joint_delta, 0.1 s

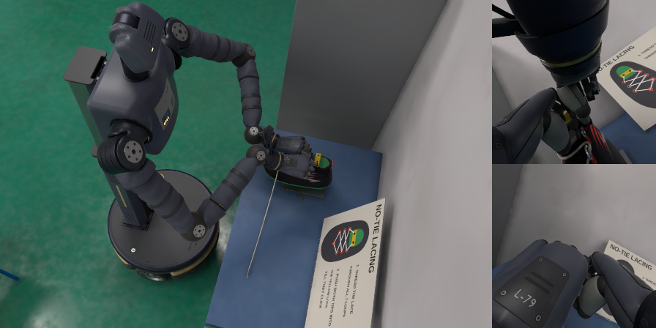R joints 39 15 -63 98 -14 -64 74, 603 34 147, 46 21 -86, 88 -1 47, 0, tips 18 37 106, 19 52 108, 6 44 67, -10 40 59, -21 40 54. L joints 46 33 -86 101 -46 -63 104, 603 55 153, 79 -14 -60, -59 8 -80, 0, tips 17 -37 106, 19 -53 108, 6 -45 63, -10 -43 56, -22 -42 51. Torso joints 758. Base. Camera 519 -818 1637, -8 48 -87, 97 23 4

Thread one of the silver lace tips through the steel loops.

R500500500499500501500500t501507497i501493496m500500497r500501498l500501498 L500499500500500500500501t500502500i500498500m500500500r500500500l501501501 B500500500
